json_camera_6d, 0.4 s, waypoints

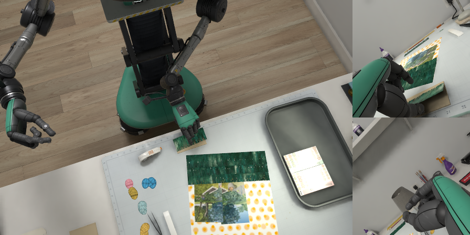R -323 47 688, 94 35 0, -32 86 -39, 0, tips 15 37 124, 17 56 126, 6 43 75, -10 40 66, -22 39 60. L 42 74 1033, 21 71 67, -38 -57 73, 26, tips 15 -18 126, 15 -76 127, 6 -43 72, -10 -41 63, -22 -40 57. Camera 1048, 0 -33 -94
{"right": {"position": [-0.323, 0.047, 0.688], "rotation": [0.138, -0.362, -0.922, -0.322, 0.864, -0.387], "gripper": 0.000, "thumb": [0.015, 0.037, 0.124], "index": [0.017, 0.056, 0.126], "middle": [0.006, 0.043, 0.075], "ring": [-0.010, 0.040, 0.066], "little": [-0.022, 0.039, 0.060]}, "left": {"position": [0.042, 0.074, 1.033], "rotation": [-0.899, 0.411, -0.151, -0.381, -0.566, 0.731], "gripper": 0.026, "thumb": [0.015, -0.018, 0.126], "index": [0.015, -0.076, 0.127], "middle": [0.006, -0.043, 0.072], "ring": [-0.010, -0.041, 0.063], "little": [-0.022, -0.040, 0.057]}}

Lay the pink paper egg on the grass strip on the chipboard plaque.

{"right": {"position": [-0.302, 0.075, 0.731], "rotation": [0.411, -0.408, -0.815, -0.225, 0.821, -0.525], "gripper": 0.000, "thumb": [0.015, 0.037, 0.124], "index": [0.017, 0.056, 0.126], "middle": [0.006, 0.043, 0.075], "ring": [-0.010, 0.040, 0.065], "little": [-0.021, 0.039, 0.060]}, "left": {"position": [0.035, 0.054, 1.021], "rotation": [-0.900, 0.410, -0.151, -0.381, -0.566, 0.732], "gripper": 0.038, "thumb": [0.015, -0.011, 0.125], "index": [0.015, -0.083, 0.125], "middle": [0.006, -0.044, 0.074], "ring": [-0.010, -0.041, 0.066], "little": [-0.021, -0.039, 0.059]}}
